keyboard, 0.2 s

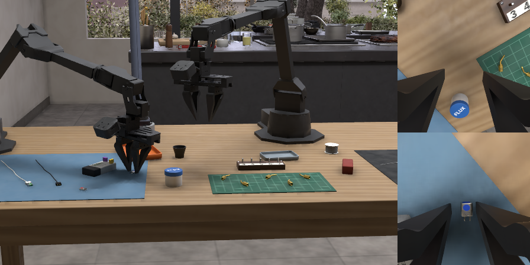R -165 401 1311, -4 100 3, 81 6 -59, 22. L 10 275 1333, -1 100 -4, 85 -2 -53, 35. Camera 413, 0 23 97, 100 0 0

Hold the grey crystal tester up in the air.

R> z2
